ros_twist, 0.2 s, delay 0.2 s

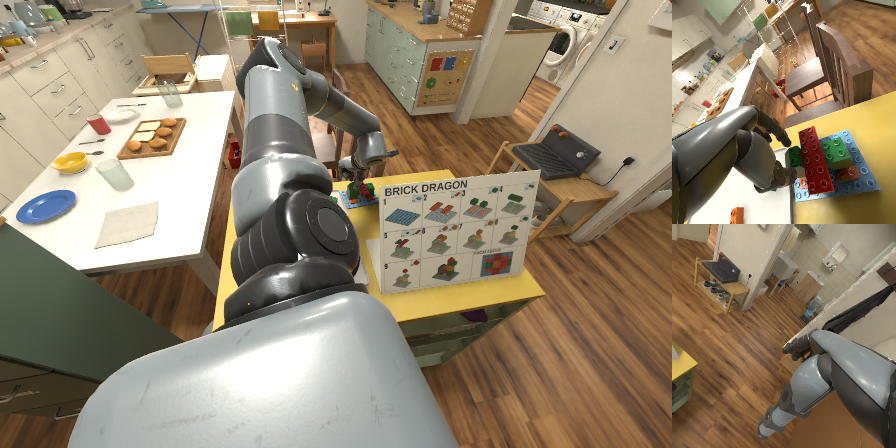R 617 -34 1320, 0 0 -100, 100 0 0, 96, tips 17 -13 122, 29 106 123, 6 107 125, -18 107 121. L 357 708 942, 1 1 -100, 22 -98 -1, 18, tips 14 -22 123, 25 -69 125, 6 -45 64, -14 -42 57. Base. Head 71 49. Camera 76 74 1511, 21 62 -75, 95 -33 0

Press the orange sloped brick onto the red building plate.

right_twist: {linear: {x: 0.000, y: 0.000, z: 0.000}, angular: {x: 0.00, y: 0.00, z: 0.00}}
right_gripper: {position: 0.096}
right_thumb: {thumb_x: 0.000, thumb_y: 0.000, thumb_z: 0.000}
right_index: {index_x: 0.000, index_y: 0.000, index_z: 0.000}
right_middle: {middle_x: 0.000, middle_y: 0.000, middle_z: 0.000}
right_ring: {ring_x: 0.000, ring_y: 0.000, ring_z: 0.000}
left_twist: {linear: {x: -0.188, y: -0.053, z: 0.009}, angular: {x: -0.03, y: 0.01, z: 0.14}}
left_gripper: {position: 0.026}
left_thumb: {thumb_x: 0.000, thumb_y: 0.000, thumb_z: 0.000}
left_index: {index_x: 0.000, index_y: 0.000, index_z: 0.000}
left_middle: {middle_x: 0.000, middle_y: 0.000, middle_z: 0.018}
left_ring: {ring_x: 0.001, ring_y: 0.005, ring_z: 0.014}
cmd_vel: {linear: {x: 0.000, y: 0.000}, angular: {z: 0.00}}
head: {pan: 0.00, tilt: 0.00}
